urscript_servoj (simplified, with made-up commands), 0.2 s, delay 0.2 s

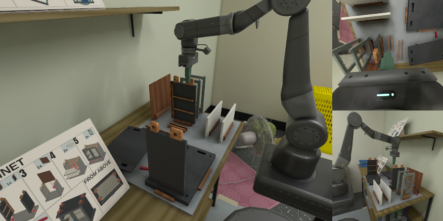R joints 0 26 73 0 80 1, 554 -64 295, 1 0 -100, 1 100 0, 0. Torso joints 439. Base. Camera 179 752 614, 46 -75 -48, -86 -51 -2
servoj([0.0001, 0.4556, 1.2796, 0.0045, 1.4003, 0.0089])
rq_move(255)
set_torso([0.439])
set_base([0.000, 0.000, 0.0000])

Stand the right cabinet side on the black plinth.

servoj([0.0432, 0.5100, 1.1374, -0.0314, 1.4925, -0.0312])
rq_move(172)
